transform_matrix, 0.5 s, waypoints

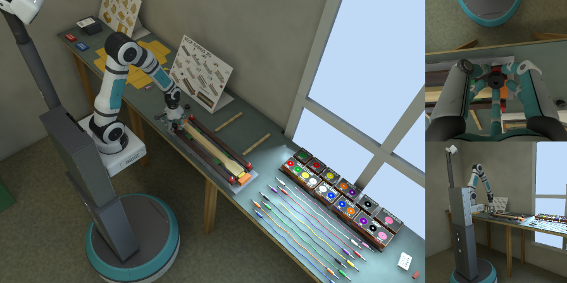R 420 12 88, 0 0 -100, 87 49 0, 43, tips 0 -30 146, 28 -9 146, 17 24 146, -18 24 146, -28 -9 147. Base. Camera -278 -961 1446, 45 43 -78, 73 -69 3
matrix: -0.495 0.869 -0.001 0.420 0.869 0.495 0.000 0.012 0.001 -0.001 -1.000 0.088; gripper: 0.043; thumb: 0.000 -0.030 0.146; index: 0.028 -0.009 0.146; middle: 0.017 0.024 0.146; ring: -0.018 0.024 0.146; little: -0.028 -0.009 0.147
base: 0.000 0.000 0.000

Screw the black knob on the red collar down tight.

matrix: -1.000 0.025 -0.003 0.420 0.025 1.000 -0.002 0.012 0.003 -0.002 -1.000 0.087; thumb: 0.000 -0.029 0.146; index: 0.028 -0.009 0.147; middle: 0.017 0.024 0.147; ring: -0.017 0.024 0.146
